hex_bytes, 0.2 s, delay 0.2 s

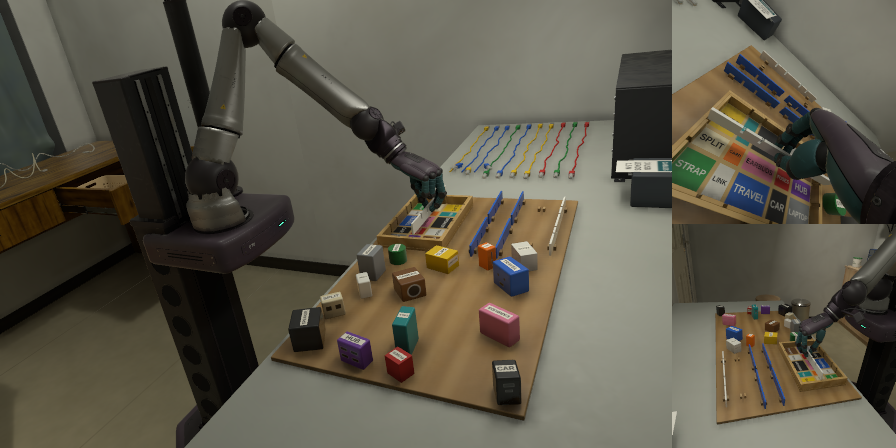R 144 458 1084, 5 100 -7, 86 -8 -50, 0, tips 15 39 124, 23 53 125, 6 53 125, -10 43 57, -21 39 55. Base. Camera 1300, -7 40 92, 99 17 0

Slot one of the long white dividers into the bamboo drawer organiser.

8067FA818800800800FF1800800800800800800800800800800800800800800800800800800
